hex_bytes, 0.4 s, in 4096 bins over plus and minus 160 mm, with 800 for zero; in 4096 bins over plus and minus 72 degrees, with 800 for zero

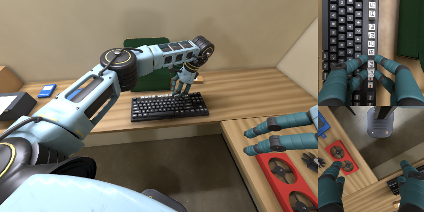R 234 219 69, 0 100 0, -91 0 42, 112, tips 19 -66 131, 19 66 131, -19 66 131, -19 -66 131. L 89 420 442, -30 95 -4, -12 0 99, 10, tips 19 13 131, 19 -13 131, -19 -14 131, -19 13 132. Base. Camera 1474, 0 77 64, 100 0 0

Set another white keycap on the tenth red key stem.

8008008008008008000008008008008008008008008008008008008007EB802830800800800DAA8008277FE8007DC7FD8007CE7F98008377F9800800800
